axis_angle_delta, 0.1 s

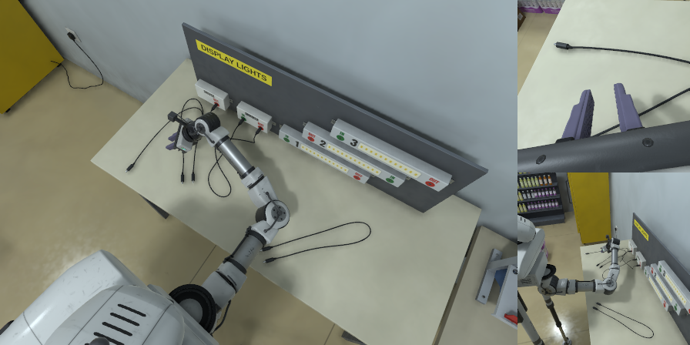R 585 490 86, -39 61 -69, 85 53 -1, 27. Base. Camera 349 -134 1116, 31 26 -91, 63 -77 -1

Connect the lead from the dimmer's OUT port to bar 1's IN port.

position: -3.3 3.0 -0.7; rotation: 0.04 0.00 1.00 18.0
